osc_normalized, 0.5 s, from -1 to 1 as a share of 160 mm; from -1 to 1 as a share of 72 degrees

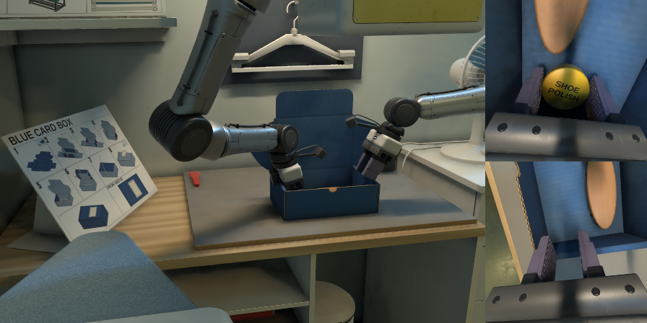R 198 -108 114, 8 46 -88, 99 -16 0, 31. L 272 61 38, 0 -26 -96, -99 16 -5, 56. Base. Camera -768 541 479, 91 -29 -28, -31 -95 -2

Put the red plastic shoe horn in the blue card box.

[0.000, 0.000, 0.000, 0.000, 0.000, 0.000, 0.33, -0.006, 0.001, 0.001, 0.000, 0.000, 0.000, -0.47, 0.000, 0.000, 0.000]
